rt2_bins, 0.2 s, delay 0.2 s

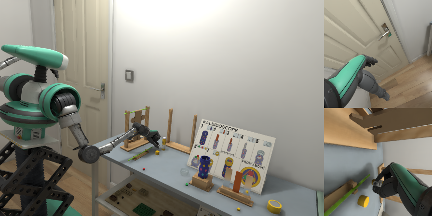R 560 -486 37, 30 -59 -75, 89 46 0, 6, tips 15 32 124, 15 60 126, 7 45 65, -10 42 58, -22 41 52. L 381 461 380, 0 0 -100, -100 0 0, 96, tips 15 12 123, 21 -106 124, 4 -106 125, -13 -107 122, -28 -104 102. Base. Camera -552 -1209 677, 81 52 -27, 56 -83 8

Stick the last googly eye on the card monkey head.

0 127 128 173 128 128 128 255 128 128 128 128 128 128 128 128 128 128 128 128 128 128 128 128 128 128 128 128 128 0 128 128 128 128 128 128 128 128 128 128 128 128 128 128 128 128 128 128
